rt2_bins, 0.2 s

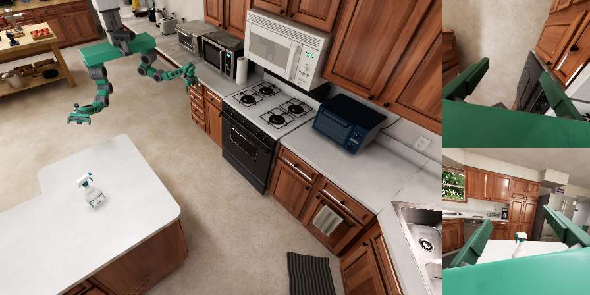R 640 -542 417, 93 -14 33, -27 -89 37, 104. L 360 462 112, 0 0 -100, 0 100 0, 104. Base. Camera 2120 -524 1394, -55 42 -72, 61 80 0

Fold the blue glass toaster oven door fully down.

0 123 125 115 88 152 132 0 128 128 128 128 128 128 0 128 128 128
